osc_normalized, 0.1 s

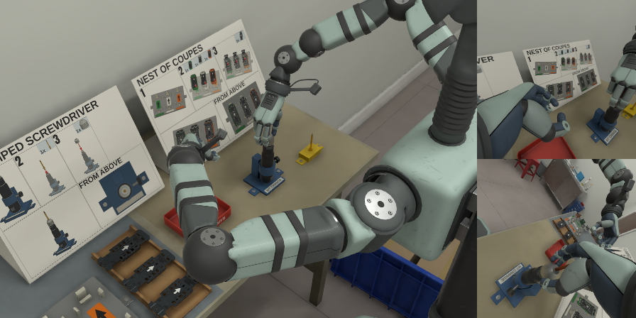R 477 4 162, 1 0 -100, -17 99 0, 33, tips 13 16 104, 20 62 105, 5 62 105, -8 33 54. L 507 176 208, -12 -70 -70, -99 17 1, 7, tips 14 -25 91, 15 -54 92, 5 -36 62, -8 -34 56. Base. Camera -213 866 1114, 50 -54 -68, -73 -68 1

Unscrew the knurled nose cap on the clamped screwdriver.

[0.000, 0.000, 0.000, -0.003, 0.003, -0.319, 0.17, 0.000, 0.000, 0.000, 0.000, 0.000, 0.000, 0.000, 0.000, 0.000, 0.000, 0.000, 0.000, 0.000, 0.000, 0.000, 0.000, 0.000, 0.000, 0.80, 0.000, 0.000, 0.000, 0.000, 0.000, 0.000, 0.000, 0.000, 0.000, 0.000, 0.000, 0.000, 0.000, 0.000, 0.000]
